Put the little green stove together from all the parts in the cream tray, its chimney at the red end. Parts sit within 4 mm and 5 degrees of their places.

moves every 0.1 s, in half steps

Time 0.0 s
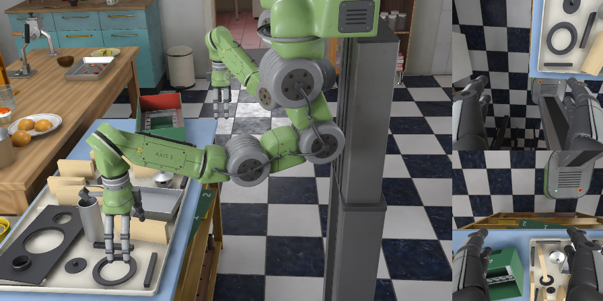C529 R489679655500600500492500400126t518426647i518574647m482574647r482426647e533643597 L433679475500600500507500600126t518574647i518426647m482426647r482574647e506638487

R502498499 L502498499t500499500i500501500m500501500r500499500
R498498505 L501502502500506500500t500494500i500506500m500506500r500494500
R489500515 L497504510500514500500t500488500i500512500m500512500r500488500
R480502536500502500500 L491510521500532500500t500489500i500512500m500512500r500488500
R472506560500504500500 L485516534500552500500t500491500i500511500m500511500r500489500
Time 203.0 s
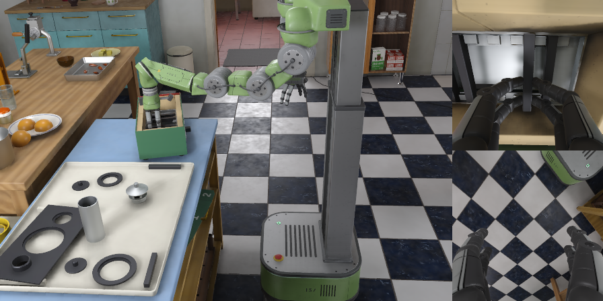C529 R579756844500600499424500435126t518426647i518574647m482574647r482426647e568692768 L415718702500600500513500401010t518513645i518487646m482487645r482513645e487662673

hold
hold
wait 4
L502500498496500499500
L502502498492498498500
L504508501
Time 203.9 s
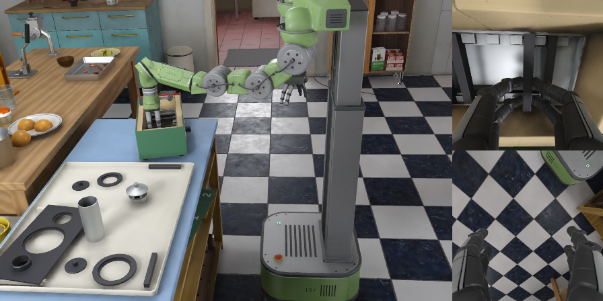C529 R579756844500600500424500435126t518426647i518574647m482574647r482426647e568692768 L415719702501600497513497401010t518513645i518487646m482487645r482513645e486661674

L502516498496500499500
L502522498
L500518498
L503512497
L503504497
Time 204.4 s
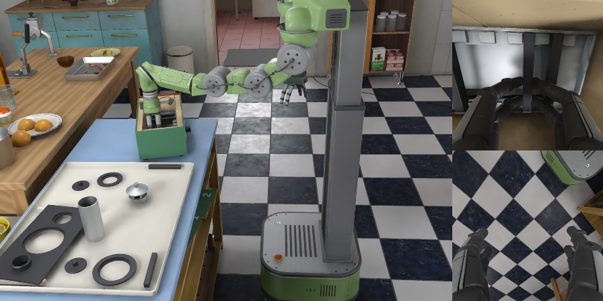C529 R579756844500600500424500435126t518426647i518574647m482574647r482426647e568692768 L415723702501600496513496401010t518513645i518487646m482487645r482513645e486662675

hold
L502500498
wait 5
Lt500492496i500512495m500510496r500489496
Lt500499500i500501500m500501500r500499500
Lt500501500i500499500m500499500r500501500
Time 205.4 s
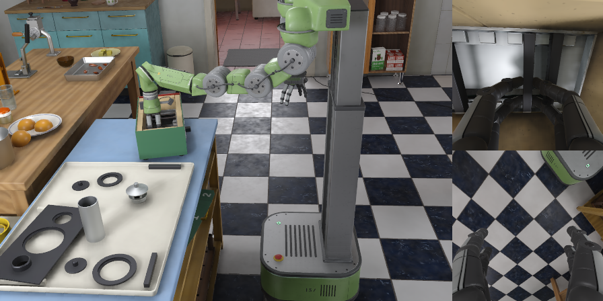C529 R579756844500600499424500435126t518426647i518574647m482574647r482426647e568692768 L415723702501600496513496401011t518514646i518487646m482486645r482514646e486662675

Lt500501500i500498500m500498500r500501500
hold
hold
hold
hold
L503494497
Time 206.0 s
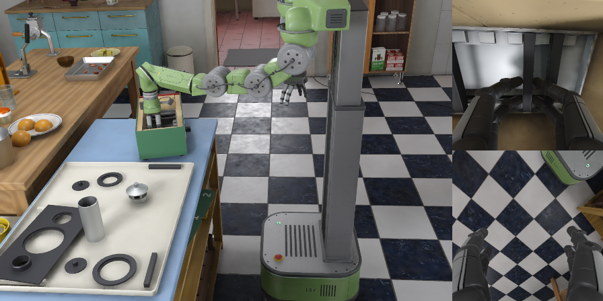C529 R579756844500600499424500435126t518426647i518574647m482574647r482426647e568692768 L415724702501600496513496401015t518515646i518484646m482484646r482515646e486662675

L503482497
L503478497
L502482498
L502490498t500501500i500499500r500501500
Lt500502500m500499500r500502500
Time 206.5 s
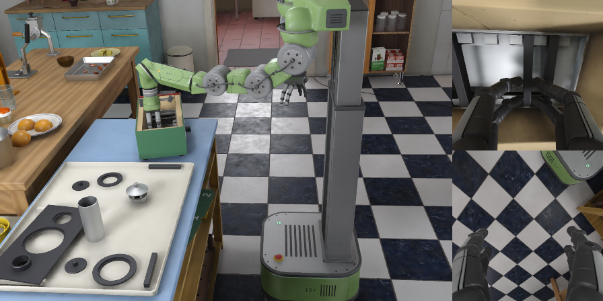C529 R579756844500600499424500435126t518426647i518574647m482574647r482426647e568692768 L415720702501600496513496401015t518515646i518484646m482484646r482515646e486661675

Lt500502501i500498501m500498501
Lt500502501r500502501
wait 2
L502484498t500503500i500497500m500497500r500503500
L502466498t500508500i500492500m500492500r500509500
L502436498t500514500i500486500m500486500r500514500
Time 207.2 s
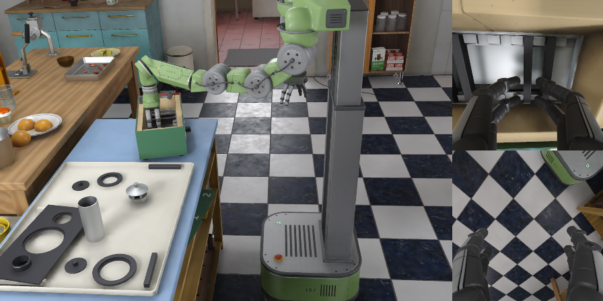C529 R579756844500600499424500435126t518426647i518574647m482574647r482426647e568692768 L415717702501600496513496401024t518520647i518480647m482480646r482520647e486659675

L503412497t500517500i500483500m500483500r500517500e497460503
Re500500500 L504394491500502502500t500518500i500481500m500481500r500518500e496452501
Re500502500 L508396481497508503500t500517500i500481500m500481500r500519500e503454497
L523422452494522507500m500487500
L539452421491538510500
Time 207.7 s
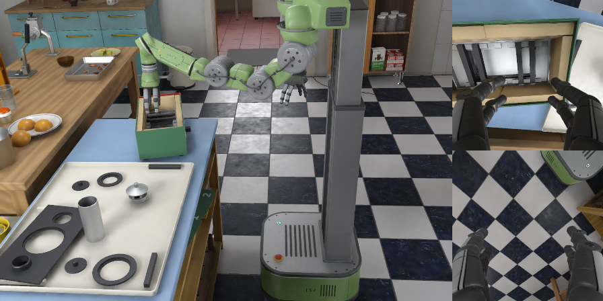C529 R579756844500600499424500435126t518426647i518574647m482574647r482426647e568692768 L418693696496600494503494400077t518547647i518453647m482454647r482546647e488651673

L554478389485554513500
L562488373477566509500
L562494371471570500500
L557494377466570488500
L545496385465570474500
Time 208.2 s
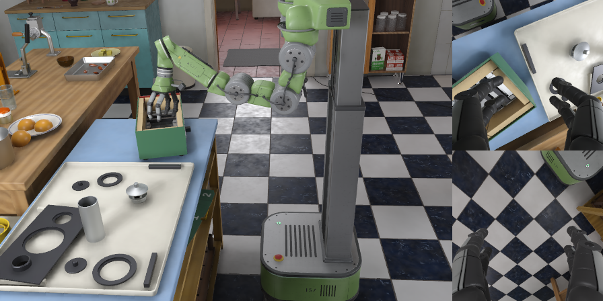C529 R579756844500600500424500435126t518426647i518574647m482574647r482426647e568692768 L431690668486597481454476415079t518547647i518452647m482453647r482548647e505664661

L535498393466568459500
L526500403472560453500
L519508416478552452500
L513534441486536462500
L508562463492522473500e487522493
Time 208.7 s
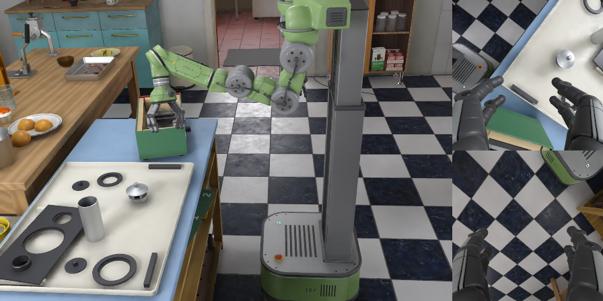C529 R579756844500600500424500435126t518426647i518574647m482574647r482426647e568692768 L437694644508592462412489455079t518547647i518452647m482453647r482548647e506655655

L506586481497510487500e497542497
Re500504500 L504596491499504496500e505552497
L503602495498502498500
L501598496
L501582496
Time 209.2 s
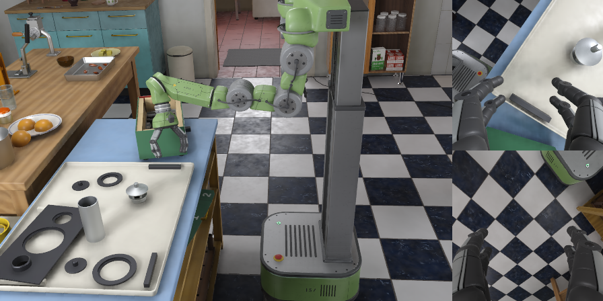C529 R579756844500600500424500435126t518426647i518574647m482574647r482426647e568693768 L438719642512591460410493458079t518547647i518452647m482453647r482548647e506668655

L503560497
L502534498502502500500
L502516498
hold
L502502498
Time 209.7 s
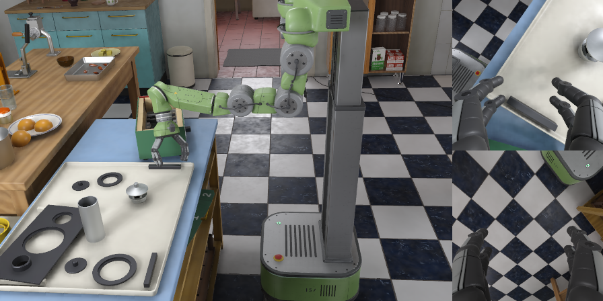C529 R579756844500600499424500435126t518426647i518574647m482574647r482426647e568693768 L438725642511591461409493459079t518547647i518452647m482453647r482548647e507673654

hold
hold
hold
hold
hold
L500500498
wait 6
L502512500500498500500
L504526501
L504536501498498500500
L504538501
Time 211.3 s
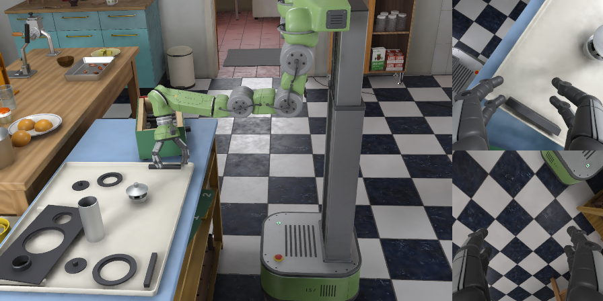C529 R579756844500600499424500435126t518426647i518574647m482574647r482426647e568693768 L438730643512591460410493458079t518547647i518452647m482453647r482548647e507675655

L502528500
L500514498
L493504494
L486500489
L481498483
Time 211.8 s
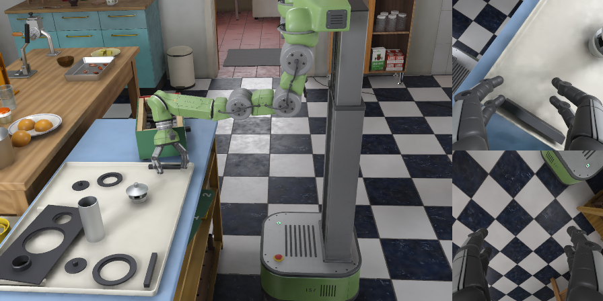C529 R579756844500600499424500435126t518426647i518574647m482574647r482426647e568693768 L437734642512591460410493457079t518547647i518452647m482452647r482548647e505676655

L477500483
L475498482
L475498482
L477498483
L477498483
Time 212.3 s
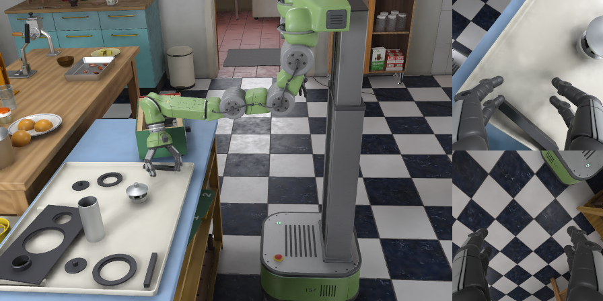C529 R579756844500600499424500435126t518426647i518574647m482574647r482426647e568693768 L430734638512591460410494457079t518547647i518452647m482451647r482548647e499674653

L477500484
L474500486
L474500486
L474498486
L474498488
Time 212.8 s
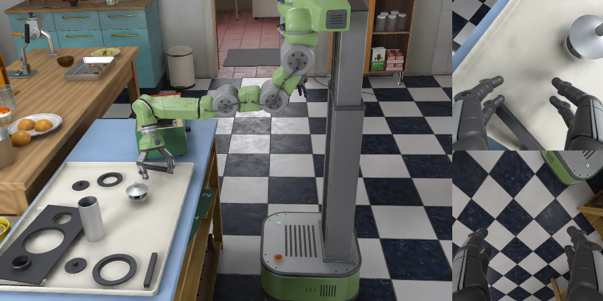C529 R579756844500600500424500435126t518426647i518574647m482574647r482426647e568693768 L423734634512591460410494457079t518547647i518452647m482451647r482548647e492671652

L474498490m500502500
L474498490
L474498490
L473498492
L475498492
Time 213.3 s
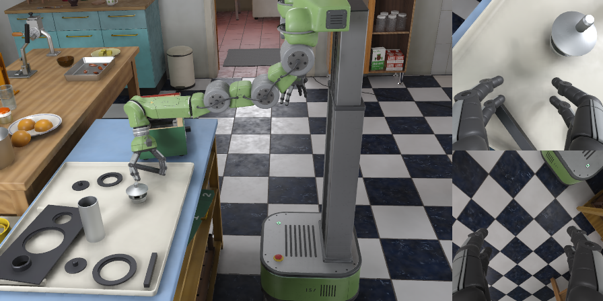C529 R579756844500600500424500435126t518426647i518574647m482574647r482426647e568693768 L416734632512591460410494457079t518547647i518452647m482452647r482548647e485666651

L481498494
hold
L503496497
L511492496
L512486494m500499500
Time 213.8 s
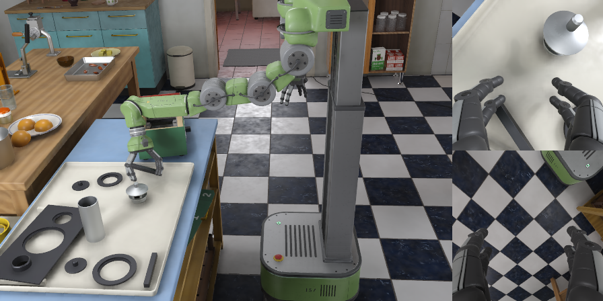C529 R579756844500600500424500435126t518426647i518574647m482574647r482426647e568693768 L414733631512591460410493457079t518547647i518452647m482453647r482548647e483664651

L509482496m500499500
L504482499
hold
L502496498
hold
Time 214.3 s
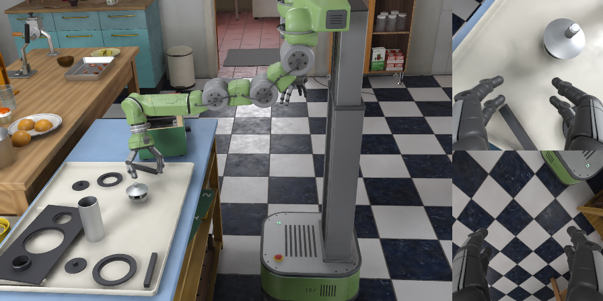C529 R579756844500600499424500435126t518426647i518574647m482574647r482426647e568693768 L415731631512591460410493457079t518547647i518452647m482452647r482548647e484664651

hold
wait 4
L502490502502498502500t500495500i500505500m500506500r500495500
L503480507505492507500t500490500i500510500m500511500r500490500
L502476517511480513500t500489500i500511500m500512500r500489500
L504482526520468519500t500490500i500512500m500512500r500489500
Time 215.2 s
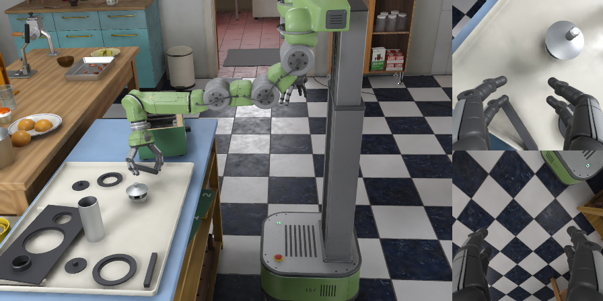C529 R579756844500600500424500435126t518426647i518574647m482574647r482426647e568693768 L415728633510593464413490451063t518539647i518460647m482461647r482541647e486664651

L505486534526458522500t500489500i500512500m500512500r500488500
L506492538530454523500t500488500i500512500m500512500r500488500
L506494538530454519500t500495500i500505500m500504500r500495500
L507498534529456515500t500494499i500509498m500509498r500491498
L504500528526462510500t500497500i500503500m500502500r500497500
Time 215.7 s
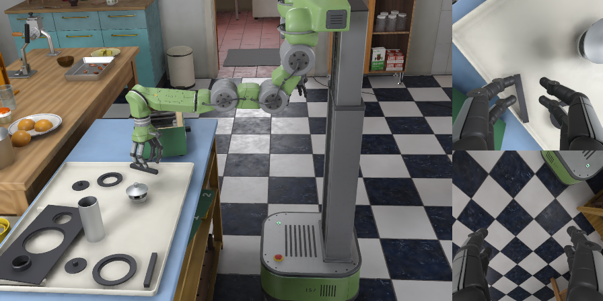C529 R579756844500600500424500435126t518426647i518574647m482574647r482426647e568693768 L416726642502599487437491423039t518527647i518472647m482473647r482528647e492664648

L504502519520472504500t500496499i500505499m500504499r500495499
L504500511512484503500t500490497i500513496m500512496r500487496
L501498504506494501500t500498500i500502500m500502500r500497500
L502498500t500494499i500509498m500509498r500491498
Lt500505502i500494502m500495503r500505502
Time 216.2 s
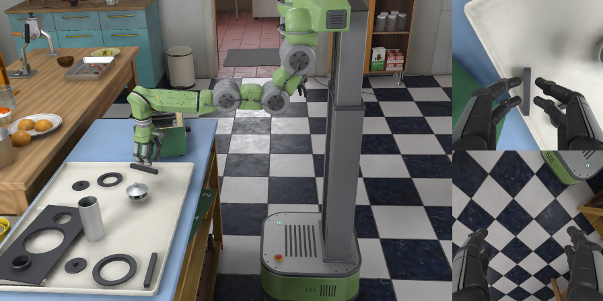C529 R579756844500600500424500435126t518426647i518574647m482574647r482426647e568693768 L416726646499600500452500412022t518519645i518481645m482481645r482519645e493664646

hold
Li500494502m500494502
Lr500503501
hold
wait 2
L502508500
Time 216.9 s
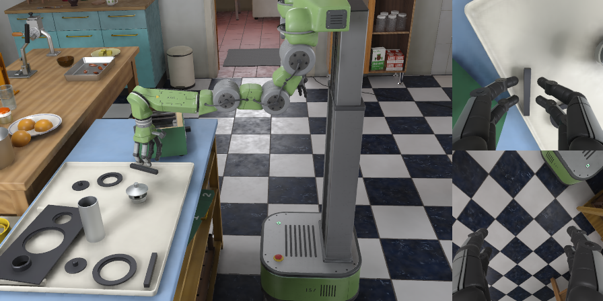C529 R579756844500600500424500435126t518426647i518574647m482574647r482426647e568693768 L416726646499600500452500412030t518523647i518477647m482477647r482523647e494664646

L502518500
L502530498500498498500
L502536498
L502536498
L502528500
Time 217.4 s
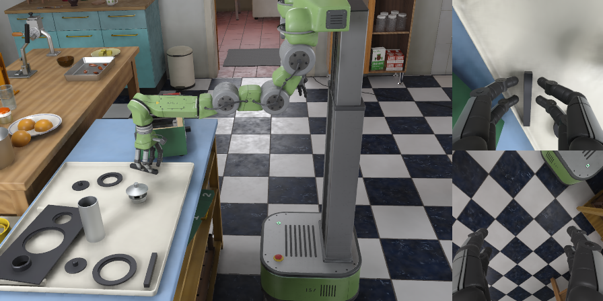C529 R579756844500600500424500435126t518426647i518574647m482574647r482426647e568693768 L416734647501600500453500412030t518523647i518477647m482477647r482523647e493667646

L502516498
L502508498
hold
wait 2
Lt500494500i500506500m500506500r500494500
Lt500489500i500512500m500511500r500489500
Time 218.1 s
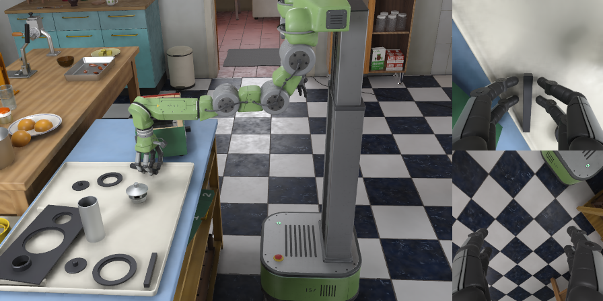C529 R579756844500600500424500435126t518426647i518574647m482574647r482426647e568693768 L416736647500600500453500412029t518522647i518478647m482478647r482522647e493668646

Li500509500m500509500r500491500
Lt500495498i500508497m500508497r500492497
Lt500490495i500515493m500515493r500485493
Lt500484492i500524488m500523488r500477488
Lm500523489r500477489
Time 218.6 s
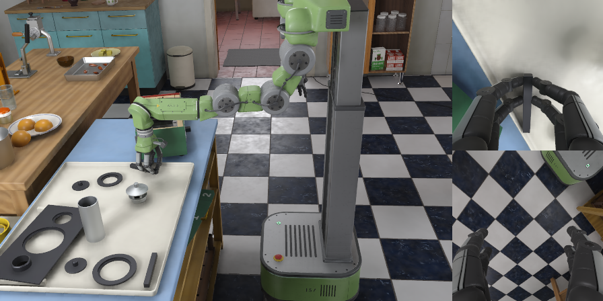C529 R579756844500600500424500435126t518426647i518574647m482574647r482426647e568693768 L416736646500600500453500412010t518513646i518487645m482487645r482513645e493668646

Lm500522490
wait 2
L502486500
L502468500
L500440500
L502414498
Re500498500 L502388498e496462499
